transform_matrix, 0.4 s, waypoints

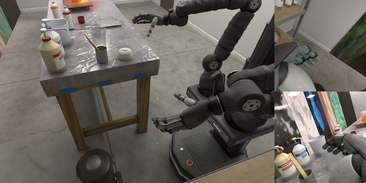R 446 -444 1130, 89 15 -44, 29 -91 29, 114, tips 15 -33 132, 21 121 133, 4 122 132, -13 123 128, -30 124 110. L 561 162 1087, 39 -80 -46, -84 -51 19, 114, tips 15 24 137, 21 -109 141, 4 -109 141, -13 -110 136, -28 -111 118. Camera 804 543 1550, -24 -71 -66, -95 32 0
right matrix: 0.355 0.294 0.888 0.446 0.384 -0.912 0.148 -0.444 0.853 0.288 -0.436 1.130; gripper: 0.114; thumb: 0.015 -0.033 0.132; index: 0.021 0.121 0.133; middle: 0.004 0.122 0.132; ring: -0.013 0.123 0.128; little: -0.030 0.124 0.110
left matrix: 0.385 -0.838 0.386 0.561 -0.313 -0.512 -0.800 0.162 0.868 0.188 -0.459 1.087; gripper: 0.114; thumb: 0.015 0.024 0.137; index: 0.021 -0.109 0.141; middle: 0.004 -0.109 0.141; ring: -0.013 -0.110 0.136; little: -0.028 -0.111 0.118

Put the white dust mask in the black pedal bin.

right matrix: 0.607 0.016 0.794 0.444 0.118 -0.991 -0.070 -0.521 0.786 0.136 -0.603 0.994; thumb: 0.015 -0.038 0.129; index: 0.021 0.122 0.133; middle: 0.004 0.122 0.133; little: -0.029 0.124 0.109
left matrix: 0.193 -0.915 0.355 0.657 -0.466 -0.404 -0.787 0.083 0.864 -0.013 -0.504 0.970
